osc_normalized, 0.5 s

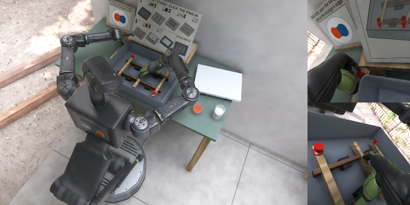R 454 -73 839, -3 1 -100, -55 84 2, 96, tips 15 -34 109, 21 126 110, 4 128 111, -13 128 108, -30 122 87. L 632 260 832, 11 -5 -99, -82 -57 -6, 15, tips 15 -26 124, 15 -68 125, 6 -43 74, -10 -40 66, -22 -39 59. Base. Camera -415 -462 2002, 51 21 -84, 46 -89 6

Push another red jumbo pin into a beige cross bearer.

[0.000, 0.000, 0.000, 0.000, 0.000, 0.000, -1.00, 0.005, -0.004, -0.006, 0.000, 0.000, 0.000, 0.000, 0.000, 0.000, 0.000, 0.000, 0.000, 0.000, 0.000, 0.000, 0.000, 0.000, 0.000, 0.000, 0.000, 0.000, 0.90, 0.000, -0.030, 0.000, 0.000, 0.037, 0.001, 0.000, 0.000, 0.000, 0.000, 0.000, 0.000, 0.000, 0.000, 0.000, 0.000, 0.000, 0.000]
